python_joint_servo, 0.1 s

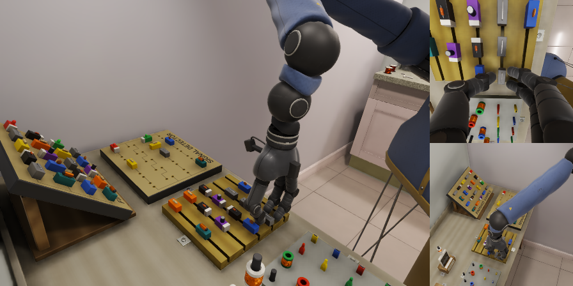R joints 115 4 -109 115 -64 15 -23, 561 160 827, 0 1 -100, -72 -69 -1, 21, tips 0 -22 176, 15 21 178, -15 21 178. Torso joints 525. Base. Camera 666 664 1261, 4 -88 -47, -99 -8 7
arm.servo_j([1.998, 0.070, -1.904, 2.009, -1.115, 0.256, -0.408])
arm.gripper.move(0.021)
arm.move_thumb(0.000, -0.022, 0.176)
arm.move_index(0.015, 0.021, 0.178)
arm.move_middle(-0.015, 0.021, 0.178)
torso.move(0.525)
base.move(0.000, 0.000, 0.000)

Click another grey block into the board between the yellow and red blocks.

arm.servo_j([1.999, 0.071, -1.904, 2.010, -1.115, 0.256, -0.408])
arm.gripper.move(0.012)
arm.move_thumb(0.000, -0.017, 0.176)
arm.move_index(0.015, 0.016, 0.178)
arm.move_middle(-0.015, 0.017, 0.178)
